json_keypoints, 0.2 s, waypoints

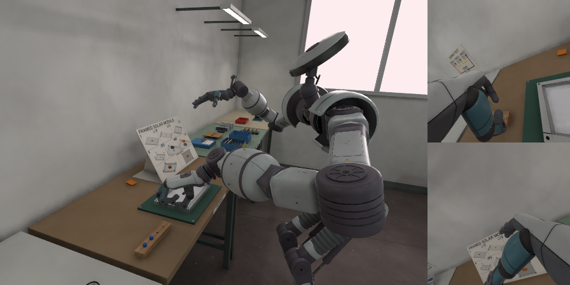R 609 -338 1166, 49 76 -43, 82 -57 -9, 119, tips 21 -14 152, 30 130 154, 6 130 155. L 696 297 882, 27 4 -96, -94 -20 -28, 9, tips 24 -37 133, 26 -80 135, 9 -54 92. Camera 549 1076 1385, 0 -95 -30, -100 -1 4
{"right": {"points": [550.8, -429.9, 1216.8, 552.4, -298.8, 1171.7, 665.9, -378.0, 1159.5], "thumb": [21.3, -13.5, 151.9], "index": [29.9, 129.6, 153.6], "middle": [5.7, 130.2, 154.5]}, "left": {"points": [662.8, 292.6, 997.4, 682.2, 294.0, 878.1, 709.4, 299.8, 886.1], "thumb": [24.3, -37.4, 133.1], "index": [26.1, -79.6, 134.8], "middle": [8.9, -54.0, 92.3]}}

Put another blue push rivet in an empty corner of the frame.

{"right": {"points": [550.9, -429.8, 1216.7, 552.5, -298.7, 1171.4, 666.0, -378.0, 1159.3], "thumb": [21.2, -13.5, 151.9]}, "left": {"points": [692.3, 338.2, 992.2, 702.8, 339.1, 871.8, 730.6, 345.2, 877.8], "thumb": [24.4, -37.5, 133.1], "index": [26.1, -79.6, 134.7], "middle": [8.9, -54.2, 91.8]}}
